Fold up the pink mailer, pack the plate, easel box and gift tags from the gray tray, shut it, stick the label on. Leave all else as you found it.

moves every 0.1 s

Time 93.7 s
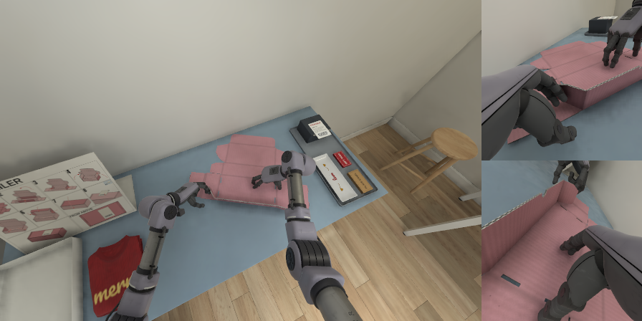C559 R532694330497600496401498512096t515488623i526605625m505607625r489540566l473538560e545633255 L464687315548587493472508404044t515483624i523425625m505423625r489460566l473462560e429653214

Rm500501502 L516496514496497498500i500499500
L517495509496496497500
L518496503495496496500i500498500
L518497498495496496500
L516497495496496497500
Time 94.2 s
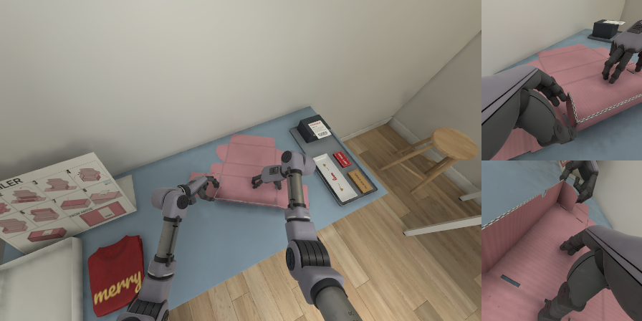C559 R532694330497600496401498512096t515488623i526605625m505606625r489540566l473538560e545633254 L473685320554584490478502402044t515483624i523424625m505423625r489460566l473462560e441654220

L510498495498497498500i500499501
L504500497i500499500
Lt501494500i500502500m500502500r500500499l500500499
Lt501490499i500504500m500504500r500500497l500500497
Lt501488498i500505499m500505499
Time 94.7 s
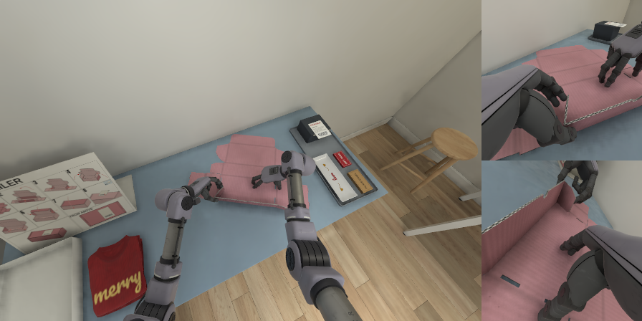C559 R532694330497600496401498512096t515488623i526605625m505606625r489540566l473538560e545633255 L477684319556582490481500402044t515483625i523423626m505425625r489460565l473462559e445654219

Lt501491499m500502500r500500497l500500497
L500500499t501489498i499508498m500503499r500500497l500500498
L504500501500499499500t502482496i499509499m500507498r500500497l500500498
Rm500502502 L508500501499498498500t503475493i499511498m500510497r500500497l500500498
L507500498r500499497l500500498
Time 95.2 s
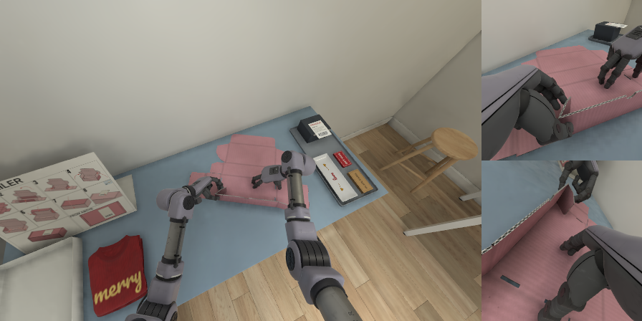C559 R532694330497600496401498512096t515488623i526605625m505605625r489540566l473538560e545633255 L479684319557581490483500401027t513475623i522431624m505434623r489460560l473462555e447654219

L506501497500500499500t505474492i499511498m500508498l500499498
L506501497i499512498r500499498l500499498
Rm500504501 L505501496t507476493i499513497m500505499r500499498l500499498
Rm500505501 L505501496t508477493i499512497m500502500
Rm500505501 L503500497t508477493i499513497m500503500r500499499l500499499
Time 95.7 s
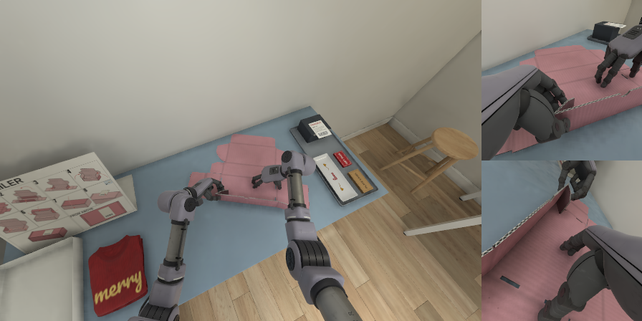C559 R532694330497600496401498512096t515488623i526605625m505606625r489540566l473538560e546633255 L480684317558581490483499401014t512468622i522435624m505443621r488459557l473461552e448654217

L502500497i499514497m500503500r500499499
L502500496t507479493i499514496m500504499r500499499l500499499
L502499496t506480493i499512496m500505499
Rm500504502 L500499496i499510497m500507498
Lt503484494
